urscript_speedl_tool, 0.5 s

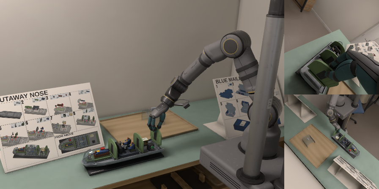R 72 599 1203, -5 100 -1, -87 -5 -49, 0, tips 13 34 104, 17 47 105, 3 47 105. Base. Camera 710, 1 34 94, 100 -2 0

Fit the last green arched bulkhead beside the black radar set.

speedl(in_tool([0.001, -0.001, 0.011, 0.01, 0.01, 0.03]), a=5)
rq_move(255)
set_thumb([0.000, 0.000, 0.000])
set_index([0.000, 0.000, 0.000])
set_middle([0.000, 0.000, 0.000])
set_base([0.000, 0.000, 0.000])
